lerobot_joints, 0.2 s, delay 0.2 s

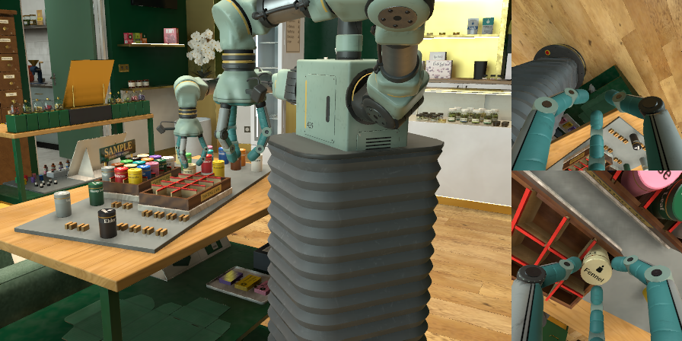R joints 99 91 -102 119 -125 105 -60, 328 -482 116, 0 0 -100, -57 -82 0, 45, tips 0 -31 146, 27 15 147, -26 15 146. L joints 139 49 -125 118 149 -97 -61, 398 254 291, 0 0 -100, 85 53 0, 26, tips 0 21 147, 18 -10 147, -18 -11 147. Torso joints 397. Base. Camera 685 1097 470, -34 -91 -23, -94 35 0
{"right_j1.pos": 98.9, "right_j2.pos": 91.0, "right_j3.pos": -102.3, "right_j4.pos": 118.6, "right_j5.pos": -125.2, "right_j6.pos": 105.0, "right_j7.pos": -60.4, "right_grip.pos": 32, "right_thumb_x.pos": 0.0, "right_thumb_y.pos": -31.2, "right_thumb_z.pos": 146.4, "right_index_x.pos": 26.6, "right_index_y.pos": 15.1, "right_index_z.pos": 146.5, "right_middle_x.pos": -26.0, "right_middle_y.pos": 15.1, "right_middle_z.pos": 146.3, "left_j1.pos": 138.9, "left_j2.pos": 48.6, "left_j3.pos": -124.7, "left_j4.pos": 118.0, "left_j5.pos": 149.0, "left_j6.pos": -97.3, "left_j7.pos": -60.8, "left_grip.pos": 18, "left_thumb_x.pos": 0.0, "left_thumb_y.pos": 21.1, "left_thumb_z.pos": 146.6, "left_index_x.pos": 18.1, "left_index_y.pos": -10.1, "left_index_z.pos": 147.0, "left_middle_x.pos": -18.0, "left_middle_y.pos": -10.5, "left_middle_z.pos": 146.5, "t1.pos": 397.5, "forward.pos": 0.0, "left.pos": 0.0, "turn_left.pos": 0.0}

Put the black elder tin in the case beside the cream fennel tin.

{"right_j1.pos": 99.2, "right_j2.pos": 82.5, "right_j3.pos": -98.8, "right_j4.pos": 117.7, "right_j5.pos": -124.1, "right_j6.pos": 108.9, "right_j7.pos": -40.7, "right_grip.pos": 36, "right_thumb_x.pos": 0.0, "right_thumb_y.pos": -33.4, "right_thumb_z.pos": 146.4, "right_index_x.pos": 29.4, "right_index_y.pos": 16.8, "right_index_z.pos": 146.5, "right_middle_x.pos": -29.0, "right_middle_y.pos": 16.1, "right_middle_z.pos": 146.3, "left_j1.pos": 138.8, "left_j2.pos": 48.6, "left_j3.pos": -124.7, "left_j4.pos": 117.8, "left_j5.pos": 148.9, "left_j6.pos": -97.3, "left_j7.pos": -60.9, "left_grip.pos": 18, "left_thumb_x.pos": 0.0, "left_thumb_y.pos": 20.8, "left_thumb_z.pos": 147.3, "left_index_x.pos": 18.1, "left_index_y.pos": -10.1, "left_index_z.pos": 147.0, "left_middle_x.pos": -18.1, "left_middle_y.pos": -10.6, "left_middle_z.pos": 146.5, "t1.pos": 397.5, "forward.pos": 0.0, "left.pos": 0.1, "turn_left.pos": 0.0}
